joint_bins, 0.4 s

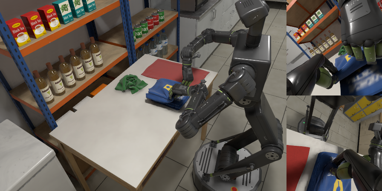R joints 70 37 -81 118 80 -76 -68, 383 -72 936, 48 -6 -88, -68 61 -41, 3, tips 18 43 124, 20 61 125, 5 61 124, -13 56 121, -27 57 110. L joints 50 40 -93 134 -20 -85 88, 412 63 935, 50 -11 -86, -85 13 -51, 1, tips 11 -33 123, 22 -48 125, 5 -50 127, -12 -48 122, -28 -48 109. Torso joints 465. Base. Camera 79 1121 1872, 35 -68 -64, -92 -39 -10

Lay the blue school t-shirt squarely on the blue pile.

124 128 125 134 121 130 134 1 128 128 128 128 128 128 128 128 128 128 128 128 128 128 128 122 130 124 129 119 127 130 0 128 128 128 128 128 128 128 128 128 128 128 128 128 128 128 128 128 128 128
